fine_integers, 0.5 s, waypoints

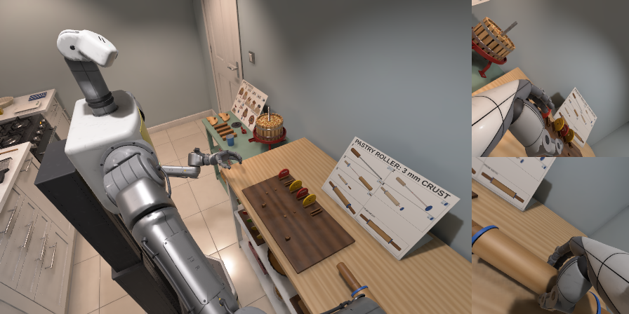R 569 -691 911, 0 1 -100, 100 -10 0, 48, tips 13 17 134, 26 81 135, 7 81 135, -11 46 60. L 464 163 984, 31 -95 0, -95 -31 -2, 59, tips 12 -13 134, 25 -88 136, 7 -89 135, -11 -89 132. Base. Camera 165 -694 1752, 27 73 -63, 90 -42 -10
56885,-69096,91063,-23258,-21042,-94,4814,1301,1667,13405,2579,8079,13540,702,8122,13514,-1086,4631,6009,46378,16298,98379,14279,-10631,14522,5929,1246,-1308,13369,2472,-8833,13558,677,-8882,13503,-1093,-8918,13177,0,0,0

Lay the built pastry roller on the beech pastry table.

56806,-69134,88946,-23248,-21027,-154,3372,1502,5268,12497,2368,6422,13204,602,6465,12986,-1081,4517,6118,46358,16334,98378,14302,-10623,14510,5951,1272,-1282,13370,2470,-8853,13559,674,-8892,13502,-1090,-8936,13178,-4,44,4
